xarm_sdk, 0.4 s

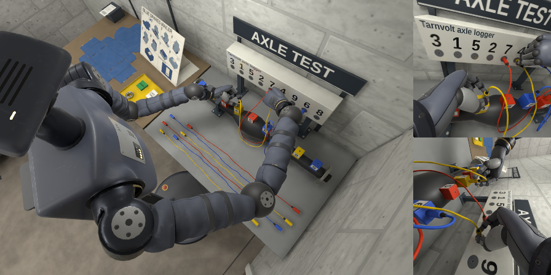R 682 30 229, 65 27 -71, -37 93 1, 1, tips 16 35 123, 16 58 124, 7 45 63, -10 43 56, -22 42 50. L 548 139 179, 36 -63 -69, -88 -48 -2, 1, tips 17 -36 123, 20 -59 125, 7 -45 62, -10 -43 56, -22 -42 51. Base. Camera 270 -334 1027, 7 42 -91, 88 -46 -14
right.set_servo_cartesian([682.5, 29.6, 228.8, 179.5, 44.5, -158.5])
right.set_gripper_position(10)
right.move_thumb(16.0, 35.2, 123.5)
right.move_index(15.8, 58.0, 124.5)
right.move_middle(6.6, 44.7, 62.7)
right.move_ring(-10.4, 43.4, 55.9)
right.move_little(-21.9, 42.1, 50.4)
left.set_servo_cartesian([548.4, 139.2, 178.8, -178.5, -46.7, -62.2])
left.set_gripper_position(6)
left.move_thumb(17.4, -36.4, 123.4)
left.move_index(19.8, -59.4, 125.1)
left.move_middle(6.9, -44.9, 62.1)
left.move_ring(-10.0, -42.7, 55.7)
left.move_little(-21.9, -41.8, 50.8)
base.move(0.0, 0.0, 0.0)

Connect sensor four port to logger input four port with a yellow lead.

right.set_servo_cartesian([689.8, 30.7, 228.7, 179.8, 45.0, -158.8])
right.set_gripper_position(0)
right.move_thumb(17.0, 63.2, 111.5)
right.move_index(20.8, 30.9, 111.5)
right.move_middle(6.5, 44.8, 63.4)
right.move_ring(-10.7, 43.7, 55.9)
right.move_little(-21.2, 41.3, 50.9)
left.set_servo_cartesian([549.3, 138.4, 183.6, -177.9, -45.7, -62.6])
left.set_gripper_position(33)
left.move_thumb(16.8, -33.7, 123.5)
left.move_index(19.5, -61.6, 124.9)
left.move_middle(6.8, -45.0, 62.2)
left.move_ring(-10.1, -42.9, 55.4)
left.move_little(-21.4, -41.2, 50.8)
base.move(0.1, 0.0, 0.0)
